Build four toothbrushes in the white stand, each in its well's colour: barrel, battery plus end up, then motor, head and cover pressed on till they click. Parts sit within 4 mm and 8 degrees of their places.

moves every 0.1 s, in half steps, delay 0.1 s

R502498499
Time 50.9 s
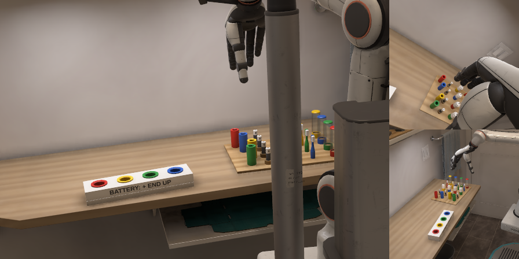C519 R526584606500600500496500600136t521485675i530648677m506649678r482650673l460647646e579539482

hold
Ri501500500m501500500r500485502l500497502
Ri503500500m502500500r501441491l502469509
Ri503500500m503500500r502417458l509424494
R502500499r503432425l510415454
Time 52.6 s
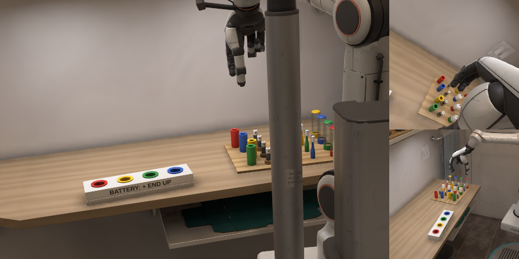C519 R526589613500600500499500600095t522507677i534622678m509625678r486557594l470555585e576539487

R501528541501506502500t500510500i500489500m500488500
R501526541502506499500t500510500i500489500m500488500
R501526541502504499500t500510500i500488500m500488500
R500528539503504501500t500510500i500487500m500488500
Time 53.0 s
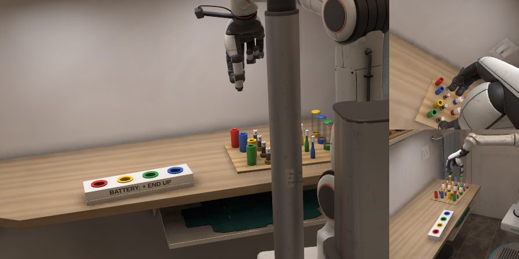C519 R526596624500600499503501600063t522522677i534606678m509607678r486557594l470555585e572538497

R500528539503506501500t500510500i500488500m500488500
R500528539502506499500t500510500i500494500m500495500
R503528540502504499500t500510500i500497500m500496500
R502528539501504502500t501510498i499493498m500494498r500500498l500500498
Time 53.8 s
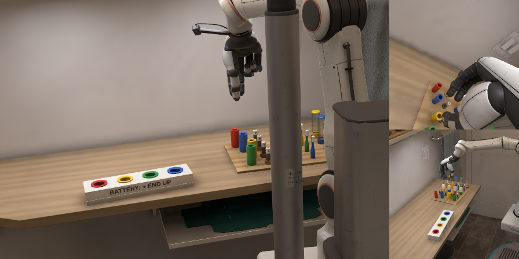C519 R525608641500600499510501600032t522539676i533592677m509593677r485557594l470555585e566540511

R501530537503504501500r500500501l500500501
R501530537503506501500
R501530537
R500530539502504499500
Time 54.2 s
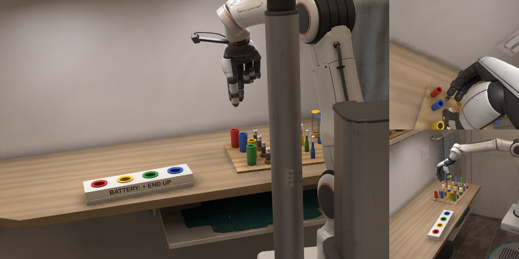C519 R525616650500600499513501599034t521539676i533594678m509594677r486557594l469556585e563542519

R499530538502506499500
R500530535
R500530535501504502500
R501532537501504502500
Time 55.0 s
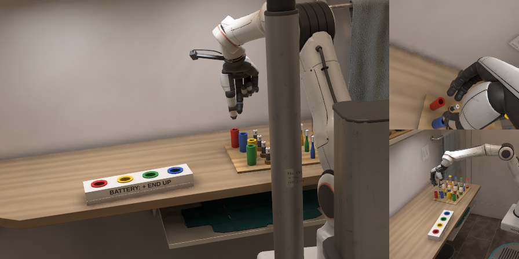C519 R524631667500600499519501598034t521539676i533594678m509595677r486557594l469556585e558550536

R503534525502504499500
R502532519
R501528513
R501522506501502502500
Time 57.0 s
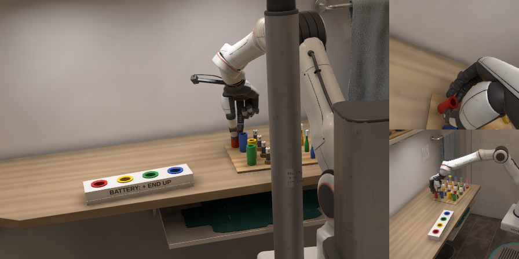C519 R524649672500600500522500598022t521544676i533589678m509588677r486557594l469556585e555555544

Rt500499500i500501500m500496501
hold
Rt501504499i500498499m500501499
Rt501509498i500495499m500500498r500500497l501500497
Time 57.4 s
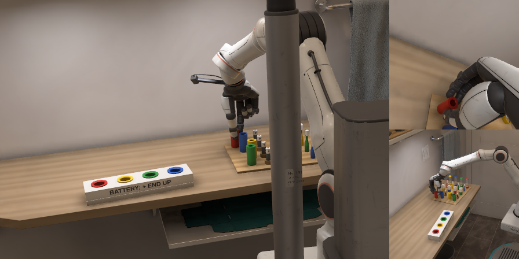C519 R524649672500600500522500598022t521544677i534588678m509585678r486557594l469556585e555555545

Rr500500496l501501496
Rt500505499r500500496
R503496497t501505499m500498500r500500496l501501496
Rt501507499i499495499m500497500r500500496
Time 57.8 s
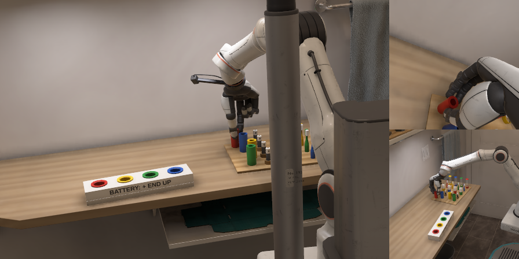C519 R524649672500600500522500598020t521546676i534588678m509586677r486557590l470557581e555555545

Rt501508498m500497499r500501496l501501497
R502496499r500501496l500501497
Ri499494499m500497499r500501496l500501497
Rt501508498i499494498r500501496l500501497
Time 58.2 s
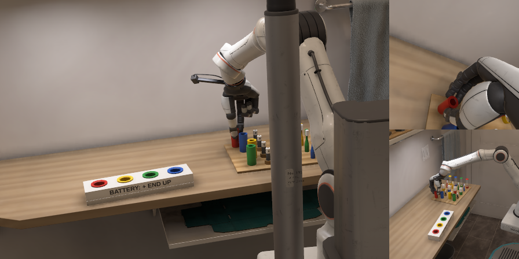C519 R524648672500600500522500598019t521546676i534588678m509586677r486558585l470558577e555555544

R501486497r500501497l500501497
R501468497r500501497l500501497
R494452492500498500500t501509497i499494498m500496498r499502498
R484446483500494500500
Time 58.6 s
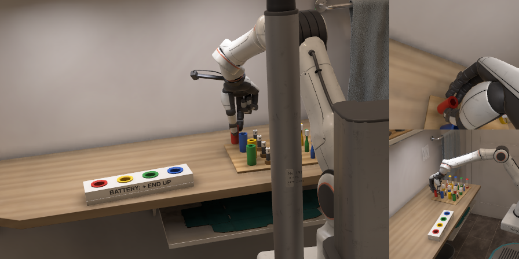C519 R524644672500600500522500598019t521546676i534587678m509585678r486559580l469559573e556555544

R462448469500490500500t501510497r499502499
R442452454500486500500t501510498
R425460441500482500500
R421466437498480501500t502511497i498493498
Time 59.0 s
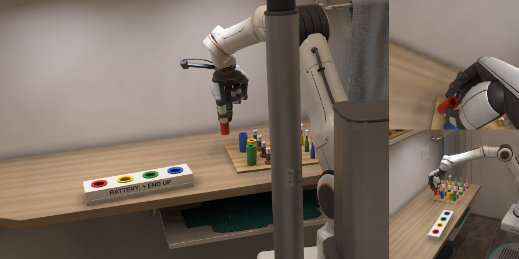C519 R512633662500600501511499599018t521546676i534587678m509585677r485561579l469560572e555550535

R419474436498478501500
R419476436498478501500
R419478436498478501500
R419480436499478503500
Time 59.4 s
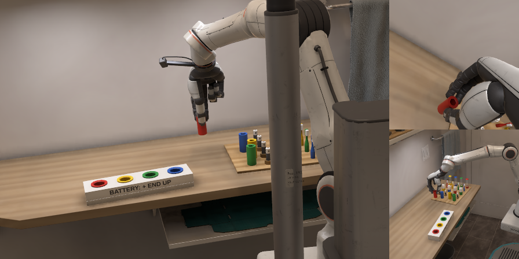C519 R496628650501600500497500600018t521546676i534587678m509585677r485561579l469560572e553547529

R420482435499478503500
R420484433498478501500
R418484434498478501500
R419486436499480503500
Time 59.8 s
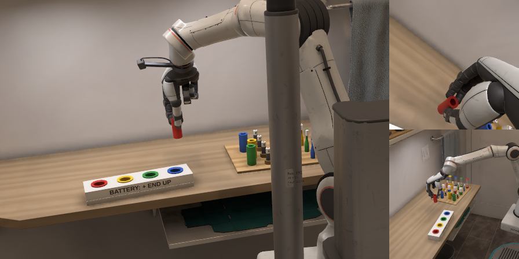C519 R477625636501600500480500598018t521546676i534587678m509585677r485561579l469560572e552546523

R419486436499480503500
R418488434498478501500
R418488434498478501500
R418492434499478503500
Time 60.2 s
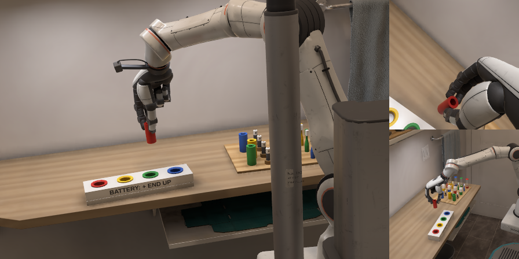C519 R459622622501600500465500594018t521546676i534587678m509585677r485561579l469560572e548545520

R419494437499478503500
R419498436499478503500
R417504436499480503500
R419510436499480503500
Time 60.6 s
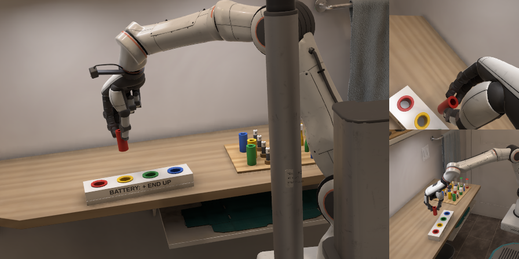C519 R440622608501600500450500587018t521546676i534587678m509585677r485561579l469560572e544546518

R431522443498482501500
R449532459499486503500
R470540476499492503500
R489538490499496503500
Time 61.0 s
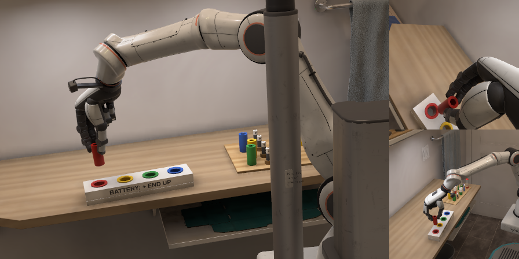C519 R426628597501600500440500580018t521546676i534587678m509585677r485561579l469560572e537549518

R499526498
R503510501
hold
hold
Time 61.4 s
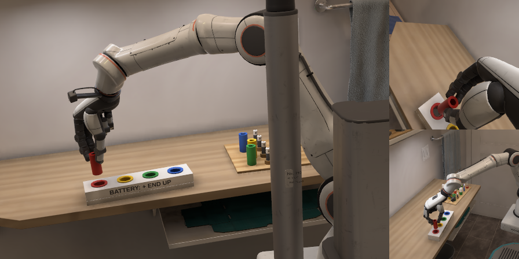C519 R425633596500600500439500579018t521546676i534587678m509585677r485561579l469560572e536550519

hold
hold
R504504498501500502500
R504512500502500504500t500511498i499492498
R504524500501500506500
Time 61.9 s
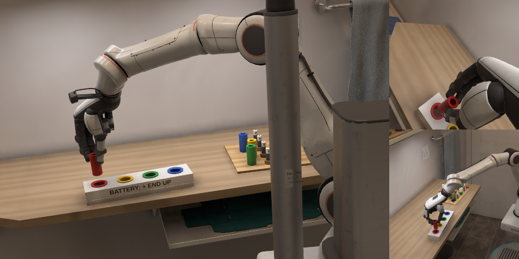C519 R425634596499600500439500579018t521546676i534587678m509585677r485561579l469560572e536550519

R504532500501500506500
R504530500
R504520498
R502520499
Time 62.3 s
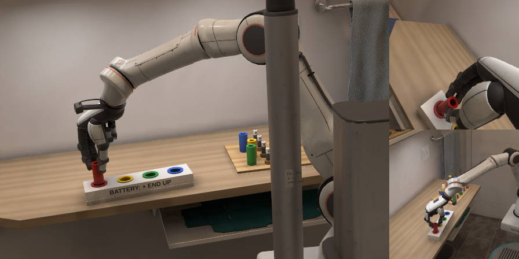C519 R426641597496600500439497579018t520546677i534586678m509585677r485561579l469560572e536550519

R502526499t502511497
R504528498
R504520498
R502510499
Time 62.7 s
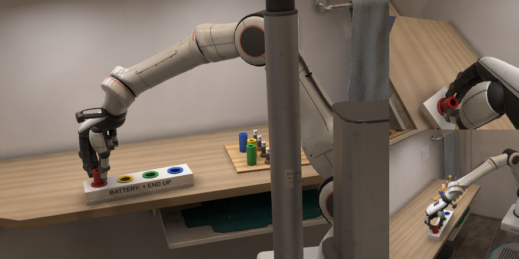C519 R426646597496600500439497579018t520546677i534587678m509585677r485561579l469560572e535550520

R502504499
hold
hold
Rt502508498i499494498m500497499
R501496497t501503500i500498500m500499500
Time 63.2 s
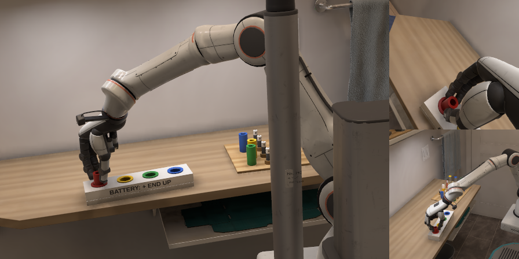C519 R425647597496600500439497579018t520546677i534587678m509585677r485561579l469560572e535551520

Rt500499500i500501500m500501500
R502496499t500499500i500501500m500501500
Rt500498500i500502500m500502500
R504494498t500501500i500499500m500499500
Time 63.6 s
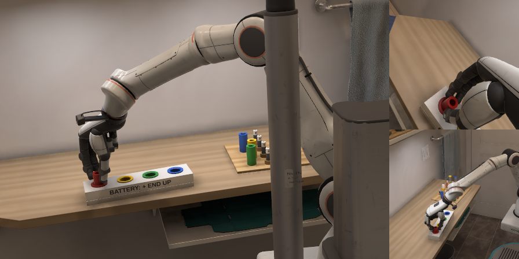C519 R425647597496600500439497579021t521544677i535588678m509586677r485561579l469560572e535551520

R504478498t500498500i500502500m500503500
R504462500t500494500i499506500m500507500r500498503l500499502
R511450506500502500500m500508500r500497509l501497507
R524448514t501496499r500499507l501498505
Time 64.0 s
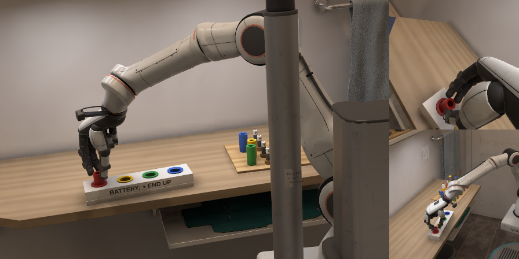C519 R426643597496600500439497579027t520542677i534591678m509590677r485560580l469559573e536550519

R546454525500506500500r500499504l502497505
R570464539500510500500r500500503l501498504
R585472547499510498500l501498504
R589476552499510498500r500500503
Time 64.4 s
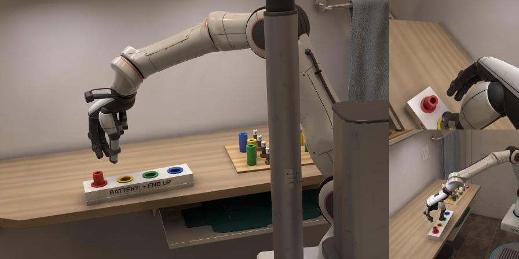C519 R438633604496600501444497582035t521538676i534595679m509595678r486558589l470555581e545546517

R586484551499510498500r500500503l500500502
R592488553499510498500r500500503l500501502
R589492552499510498500r500500503
R589492552501512497500l501501501
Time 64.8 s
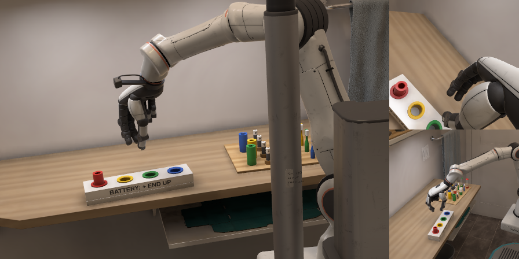C519 R454630614496600500449498586035t521538676i534595679m509595678r486558592l469555583e550544517

R591494551501512497500
R591496551501510497500
R592496553501510497500
R589496552499512498500
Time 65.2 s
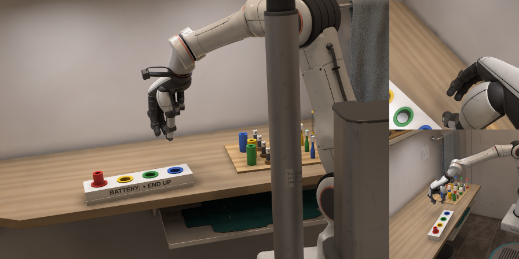C519 R474629626497600500456498590035t521538676i534595679m509595678r486558594l470556584e556543517

R588498550499512498500
R589500552501510497500
R592500553501510497500
R591500551501512497500
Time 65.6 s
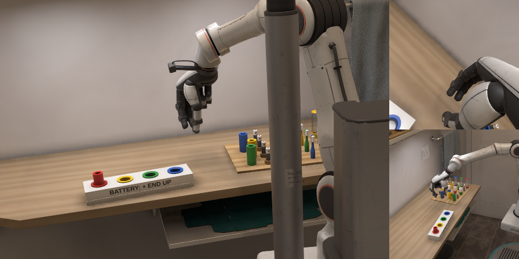C519 R493629638498600500464499593035t521538676i534595679m509595678r486558594l470556584e560543520

R591502551501512497500
R591506551501512497500
R588512550501510497500
R585520547501510497500
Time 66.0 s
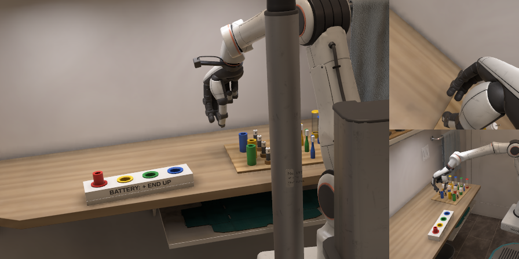C519 R513630650499600500472500596035t521538676i534595679m509595678r486558594l470556584e562544524

R573532542501510497500
R555540530502508499500
R532540517
R513532505
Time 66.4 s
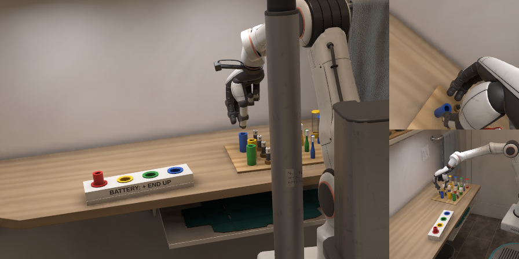C519 R530638660499600499478501598035t521538676i534595679m509595678r486558594l470556584e565547532

R504518498
hold
hold
hold
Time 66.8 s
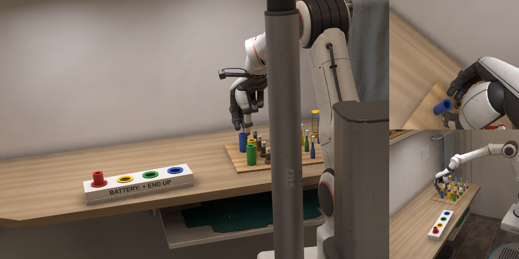C519 R530642660500600500479500598035t521538676i534595679m509595678r486558594l470556584e565547532

R498512501
R496526502t500501500i500495499m500498500
R496532500t500504500i500493499m500496500
R499526498i500494500
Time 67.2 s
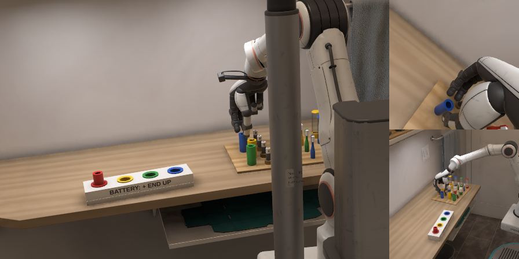C519 R530645660500600500479500598034t521538676i534594678m509594678r486558594l470556584e564547533

R501514497i500496500m500496500
Rt500503500i500496500m500496500
Ri500495500m500496500
Rt500503500i500495500m500496500
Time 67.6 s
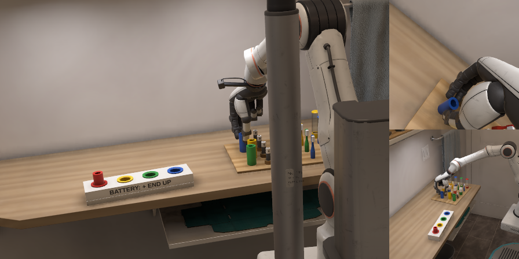C519 R530649660500600500479500598024t522542676i534586678m509589678r486558594l470556584e564548534

R502498499t500499500i500501500m500496500
Rm500496500
Rm500495500
Rt500505499i499496499m500500499r500500499
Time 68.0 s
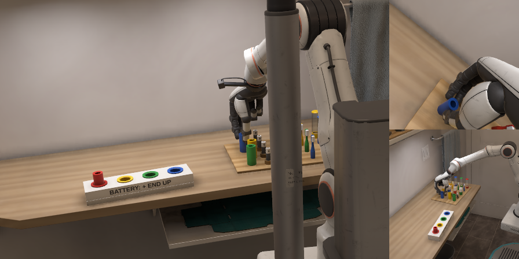C519 R530649661500600500479500598022t521541676i534586678m509584678r486558594l470556584e564548535

R501496497t500508499i499494499m500500499r500500496l500500497
R501482497
R501464497m500498499r500500496l501501496
R494448492t501507498m500497499r500500496l501501496
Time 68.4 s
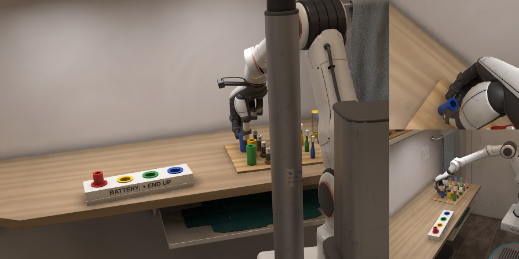C519 R530647660500600500479500598020t521543677i533584678m509585678r486557591l470556582e564548534

R481444482500498500500t501508498i499495499r500500496
R461446463500494500500m500496499r500501496l500501497
R445456446499490498500r500501496l500501497
R435464437499490498500i499495498r500501496l500501497
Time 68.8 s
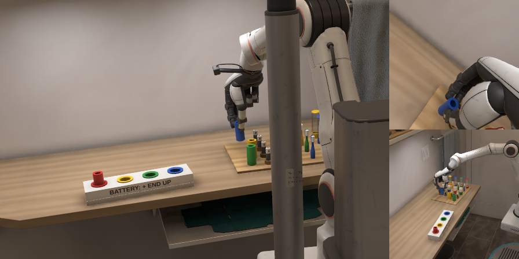C519 R525636656500600500477500597019t521544676i533584679m509585678r486558586l470557578e564545528

R430472433500490500500t502509498i499494498r500501496l500501497
R427478430498490501500t502510498m499496498l500501497
R430482431498490501500t502511497i499494498m499495498r499501497l500501498
R430486431498488501500r499502498
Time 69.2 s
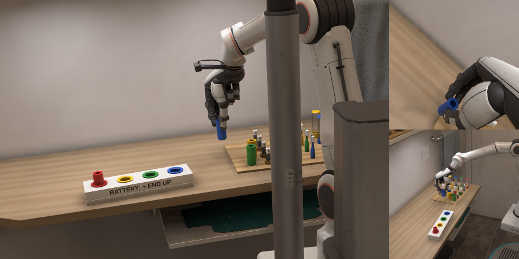C519 R510630642501600501469499595019t521544676i533584678m509584678r486559581l469559573e563542518

R426488428498488501500t501511497m500496498
R427492430498490501500
R430496431498490501500
R430504433498488501500
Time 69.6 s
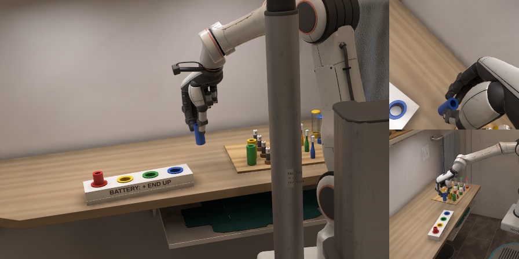C519 R491628625501600501461500592018t521544676i534584678m509584677r485560580l469559572e563540510

R434512435498490501500
R448526449498492501500
R467536465498494501500
R483538481
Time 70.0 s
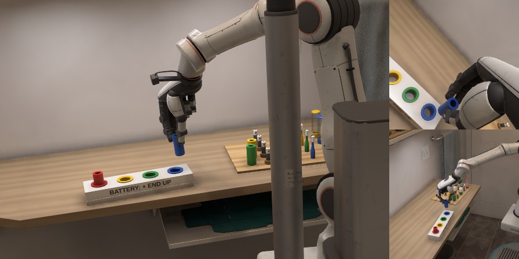C519 R479631614502600501455500590018t521544676i534584678m509584677r485560580l469559572e562540508

R495532494499498503500t501507498i499495498m500498499r500501499
R502518499
hold
hold
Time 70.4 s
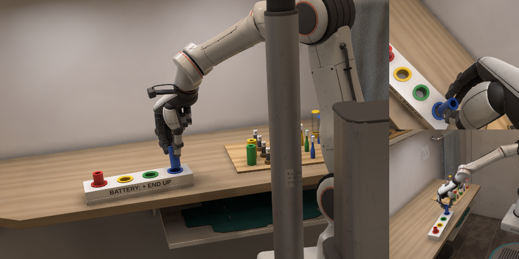C519 R477638611501600500454500589019t521544676i533584678m509585677r486561579l469559572e560540510

hold
R504504498498500505500
R505508498498500510500
R504510498
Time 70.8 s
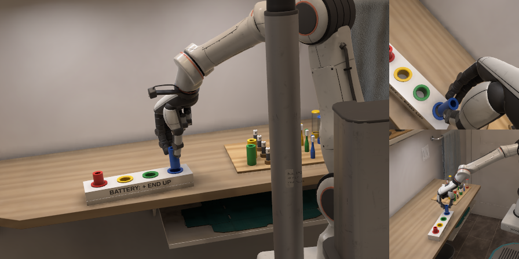C519 R477638611499600499454500589019t521544676i533584678m509585677r486561579l469559572e560540510

R502512499
R502522499
R504528498
R504526498
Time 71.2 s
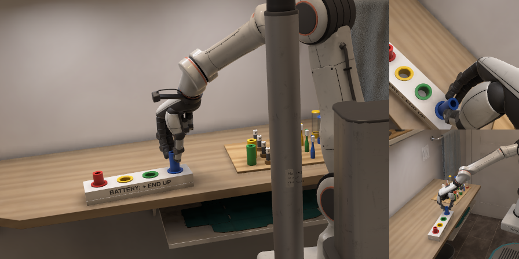C519 R477643611497600499454499589019t521544676i533584678m509585677r486561579l469559572e560541511

R502520499
R502512499
hold
hold
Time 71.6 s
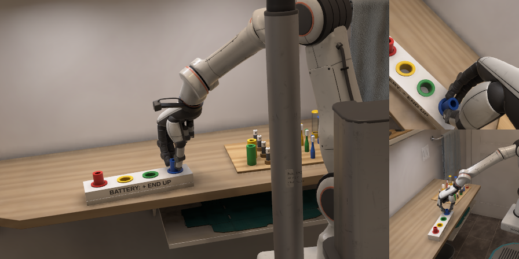C519 R477647611496600499454499589019t521544676i533584678m509584677r486561579l469559572e559541512

Rt501506499i500496499
Rt500502500i500499500m500499500
R502496499t500499500i500501500m500501500
Rt500499500i499502500m500502500
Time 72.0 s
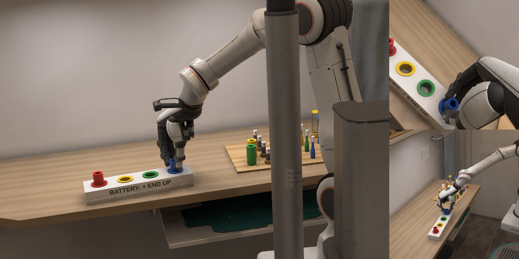C519 R477647611496600499454499589020t521543677i534584678m509585678r486561579l469559572e559541512

Rt500498500i500502500m500502500
R504494498t500501500i500499500m500499500
R504478498t500498500i500502500m500502500
R504462498t500495500i500508500m500508500r500499502l500499502
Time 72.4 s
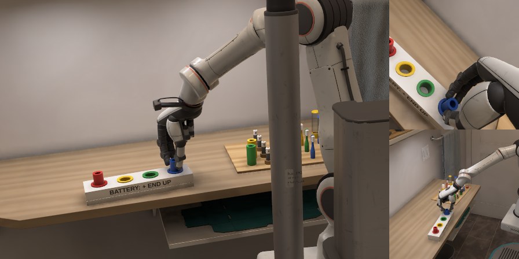C519 R477645611496600499454499589023t521541677i534586678m509586678r486561579l469559572e560541511

R511450504i500509500r500497509l501497507
R525446513t501498500r500498506l501498505
R550452528500498500500t501501500r500499504l501498508
R573462540500496500500r500497505l501499506
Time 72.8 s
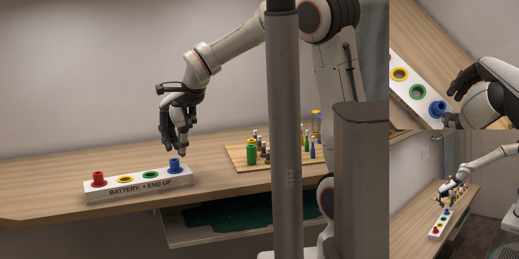C519 R483635614496600499453499588035t521537677i534594678m509594678r486558586l469556579e563540508

R587474547499496498500t500501500l501499505
R592482549r500499504
R595490550501496497500r500501502
R595494550r500501502
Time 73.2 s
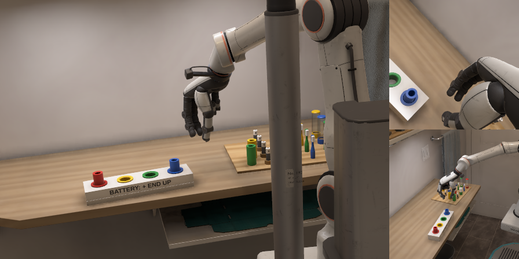C519 R502631625497600499451499587035t521538677i534595678m509594678r486556592l470555584e566540509

R595498550501496497500r500501502
R595502551501496497500
R595510550501496497500
R592518549501498497500
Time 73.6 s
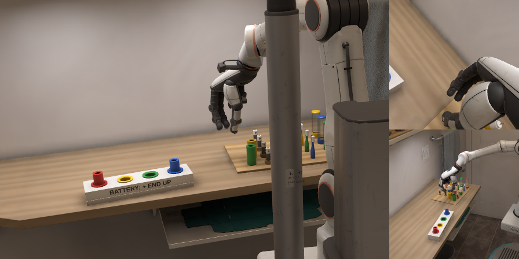C519 R522631637498600499448500585035t521538677i534595678m509594678r486557594l470555584e568540514

R577530540501498497500
R557538529501498497500
R533540514
R513534505
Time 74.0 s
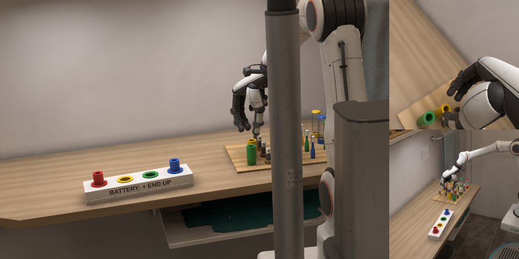C519 R535639644499600499447500585035t521538677i534595678m509594678r486557594l470555584e570542522

R504518498
hold
R501498497502500499500
hold
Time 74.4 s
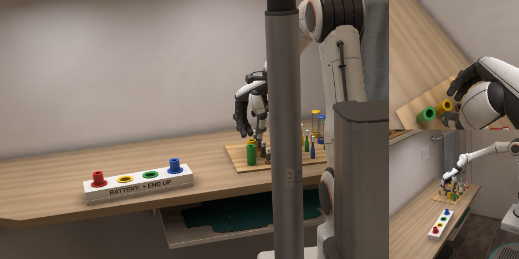C519 R536642644499600499447500585035t521538677i534595678m509594678r486557594l470555584e570543522

R499500498
R497510499
R497524499t500503500i500497500m500498500
R499530498t500505500i500494500m500496500
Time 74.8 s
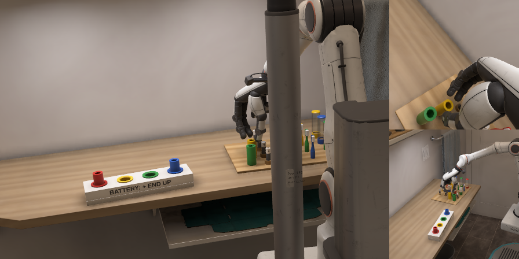C519 R535644644500600500447500585034t521538677i534595678m509594678r486557594l470555584e569543523

R501526497m500496500
R501512497t500504500i500494500m500496500
Rt500504500i500494500m500496500
Rt500504500i500494500m500496500
